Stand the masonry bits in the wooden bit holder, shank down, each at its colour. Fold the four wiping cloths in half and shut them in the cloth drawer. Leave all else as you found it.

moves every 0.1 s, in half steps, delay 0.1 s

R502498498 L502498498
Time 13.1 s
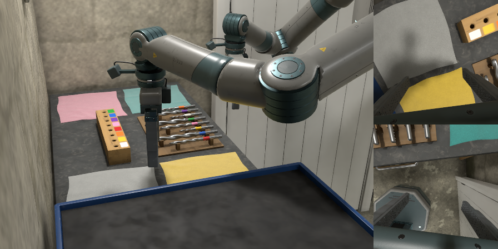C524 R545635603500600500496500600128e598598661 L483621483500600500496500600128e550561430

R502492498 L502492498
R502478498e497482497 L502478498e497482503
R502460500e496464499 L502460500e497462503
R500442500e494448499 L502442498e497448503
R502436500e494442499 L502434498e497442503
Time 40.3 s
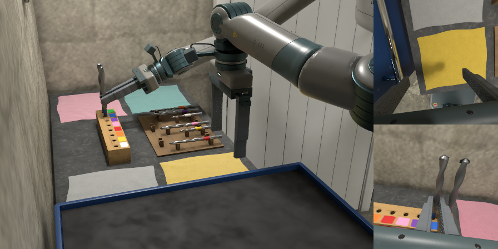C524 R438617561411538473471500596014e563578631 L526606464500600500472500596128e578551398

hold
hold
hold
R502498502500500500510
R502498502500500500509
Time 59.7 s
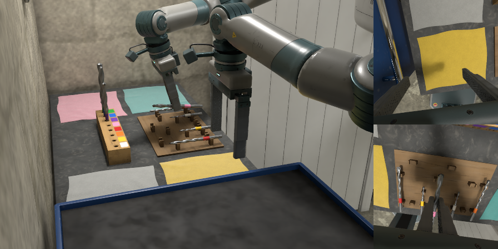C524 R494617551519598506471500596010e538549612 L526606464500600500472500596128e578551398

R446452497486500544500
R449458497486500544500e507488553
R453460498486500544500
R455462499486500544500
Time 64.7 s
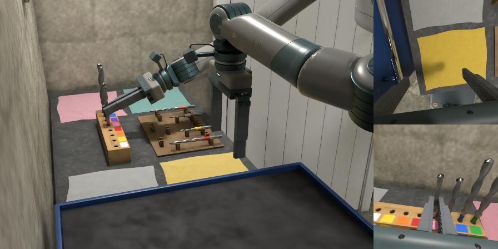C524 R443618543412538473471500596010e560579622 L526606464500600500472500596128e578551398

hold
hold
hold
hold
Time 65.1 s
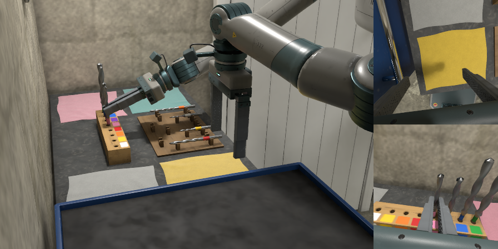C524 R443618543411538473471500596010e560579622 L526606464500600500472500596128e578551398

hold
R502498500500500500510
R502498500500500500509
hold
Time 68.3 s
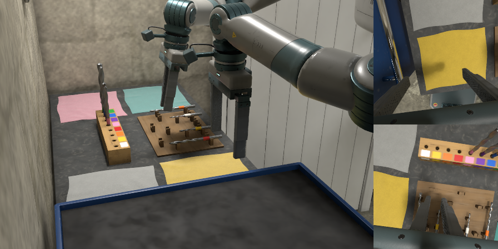C524 R491613531490599497472500596025e540554607 L526606464500600500472500596128e578551398

R560506470512500453500
R561510472512500455500
R562516476514500456500
R565526481514500456500e494488421
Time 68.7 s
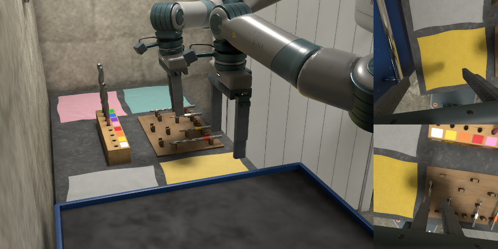C524 R500615527515599504472500596025e538553594 L526606463500600500472500596128e578551398

R559548490512500462500e501494437
R551568501508500471500e504506452
R535582508506500481500
R523582509503500488500
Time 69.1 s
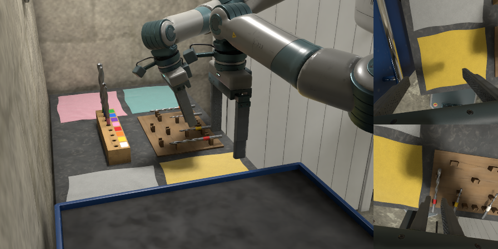C524 R508622525532594509472500596025e538552587 L526606463500600500472500596128e578551398

R513572505
R507558504
R505544503
R502528502
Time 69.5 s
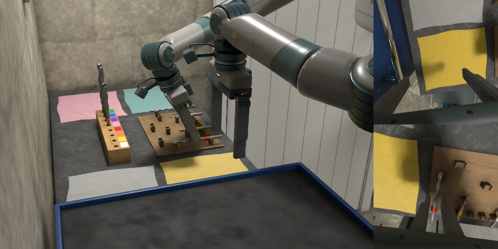C524 R510634526536593510472500596025e541557583 L526606464500600500472500596128e578551398

R502516500
hold
R502502500500500500500
R502498502
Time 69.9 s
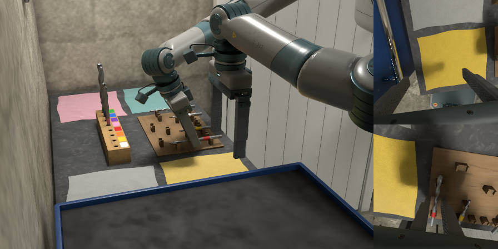C524 R510637526536593510472500596025e542558582 L526606464500600500472500596128e578551398

hold
hold
hold
R503498503500500500475
hold
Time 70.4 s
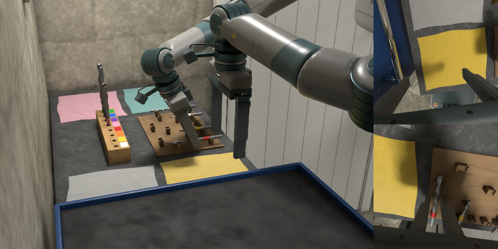C524 R509637526536593510472500596025e542558581 L526606464500600500472500596128e578551398

hold
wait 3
R502482502
R500466502500500502500
R491438504498500508500
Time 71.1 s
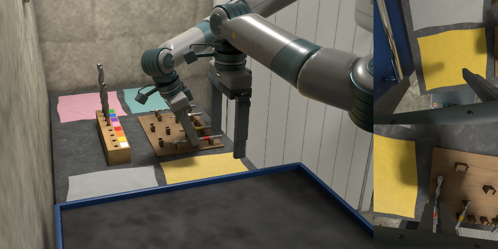C524 R510637526536593510471500596009e542558582 L526606464500600500472500596128e578551398

R482418506497500512500
R465406513493500521500
R450406516492500529500
R441416520488500536500e480460567
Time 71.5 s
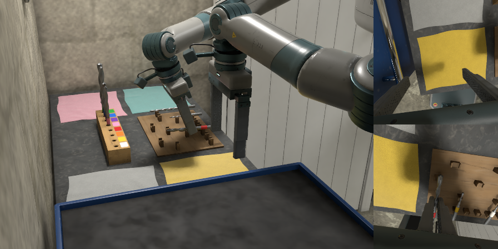C524 R506624527528596509471500596009e539553590 L526606464500600500472500596128e578551398

R437430519487500540500
R437444519487500542500
R441450518487500542500
R443456518486500544500
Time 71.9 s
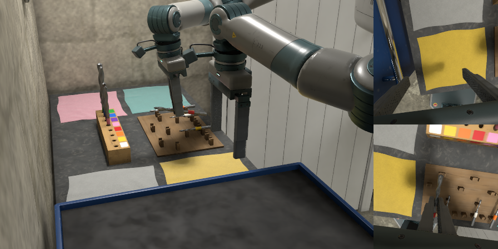C524 R497614529510599503471500596009e537549599 L526606464500600500472500596128e578551398

R447460519486500544500
R449462520486500544500
R451464518486500544500
R453466519486498544500
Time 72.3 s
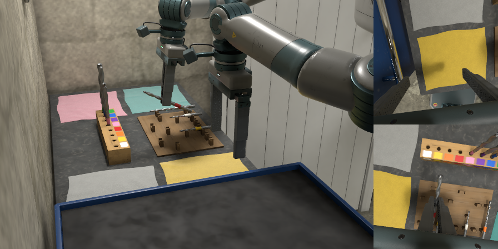C524 R488608532486599496472500596009e538548609 L526606464500600500472500596128e578551398

R455470519486498544500
R457472519486500544500
R459472520486500544500
R459474518486500544500e523516554
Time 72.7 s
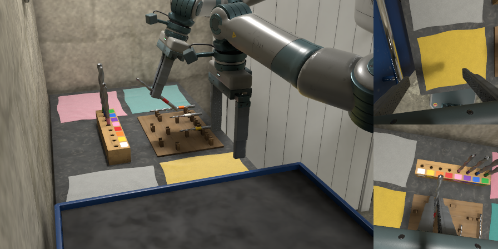C524 R480603535463592489471500596009e540549619 L526606464500600500472500596128e578551398

R459476518486500544500
R458478516486500544500
R456480515486500544500
R452484514486500544500
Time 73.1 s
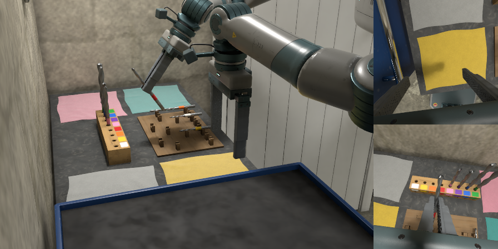C524 R473600537442580483471500596009e544552627 L526606464500600500472500596128e578552398

R447486509486500544500
R438490505486500546500
R427494499486500546500
R415506488486500544500e521550476
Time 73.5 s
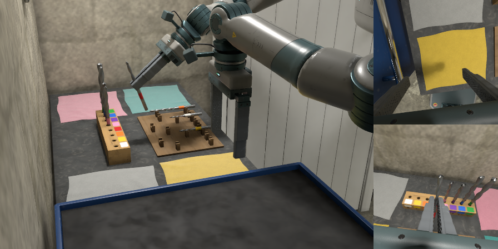C524 R464598539425562478472500596009e549559631 L526606464500600500472500596128e578552398

R408518478487500540500
R419534477491500533500
R439544481493500523500
R463544490497500514500
